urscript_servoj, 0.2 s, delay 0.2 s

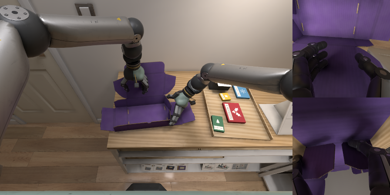R joints 80 34 -113 75 -44 32 -53, 542 -118 832, -18 56 -81, -98 -19 9, 126, tips 0 -91 135, 23 23 148, 0 85 139, -23 92 135. L joints 100 9 -114 74 -72 15 71, 595 54 958, -1 0 -100, -11 99 0, 59, tips 0 39 145, 23 -38 147, 0 -38 147, -23 -38 147. Torso joints 784. Base. Head 0 53. Camera 127 -1 1503, 60 0 -80, 0 -100 0
servoj([1.3937, 0.5965, -1.9654, 1.3054, -0.7683, 0.5540, -0.9244]) # right
rq_move(0) # right
set_thumb([0.000, -0.091, 0.135]) # right
set_index([0.023, 0.023, 0.148]) # right
set_middle([0.000, 0.085, 0.139]) # right
set_ring([-0.023, 0.092, 0.135]) # right
servoj([1.7408, 0.1611, -1.9842, 1.2886, -1.2483, 0.2687, 1.2426]) # left
rq_move(135) # left
set_thumb([0.000, 0.039, 0.145]) # left
set_index([0.023, -0.038, 0.147]) # left
set_middle([0.000, -0.038, 0.147]) # left
set_ring([-0.023, -0.038, 0.147]) # left
set_torso([0.784])
set_base([0.000, 0.000, 0.0000])
set_head([0.0002, 0.9203])

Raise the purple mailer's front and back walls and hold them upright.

servoj([1.3700, 0.6029, -1.9647, 1.3120, -0.7354, 0.5304, -0.9430]) # right
set_thumb([0.000, -0.087, 0.138]) # right
set_index([0.023, 0.017, 0.144]) # right
set_middle([0.000, 0.085, 0.140]) # right
set_ring([-0.023, 0.089, 0.137]) # right
servoj([1.7335, 0.1832, -1.9650, 1.3498, -1.2535, 0.2350, 1.2796]) # left
rq_move(134) # left
set_middle([0.000, -0.038, 0.146]) # left
set_ring([-0.023, -0.037, 0.146]) # left
set_head([0.0029, 0.9197])
